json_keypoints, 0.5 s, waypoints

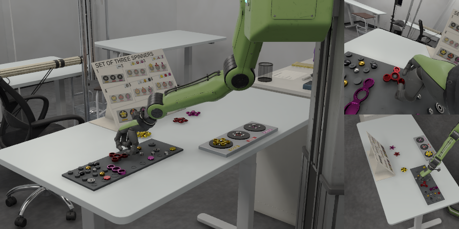R 476 -383 28, 19 17 -97, 67 -75 0, 15, tips 17 26 106, 18 67 107, 6 43 74, -10 40 66. Camera 282 1114 668, 2 -95 -32, -100 -2 0
{"arm": {"points": [453.2, -403.1, 143.5, 464.8, -369.8, 27.5, 487.9, -395.6, 27.6], "thumb": [17.1, 25.8, 106.5], "index": [17.6, 67.4, 107.5], "middle": [6.3, 43.4, 74.0], "ring": [-9.8, 40.4, 65.7]}}

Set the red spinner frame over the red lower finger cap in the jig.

{"arm": {"points": [453.5, -403.7, 131.7, 465.2, -370.6, 15.7, 487.8, -395.6, 15.7], "thumb": [17.1, 27.7, 106.5], "index": [17.6, 65.5, 107.5], "middle": [6.3, 43.4, 74.1], "ring": [-9.8, 40.4, 65.8]}}
